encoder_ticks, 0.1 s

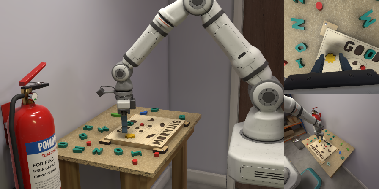R joints -8 32 107 0 41 -12, 572 69 59, 1 0 -100, 34 -94 0, 42. Torso joints 502. Base. Camera 92 1282 579, 30 -91 -29, -95 -31 -3
1961,2407,3263,2048,2519,1909,42,502,0,0,2048

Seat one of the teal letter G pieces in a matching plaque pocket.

1964,2457,3155,2049,2577,1808,42,502,0,0,2048
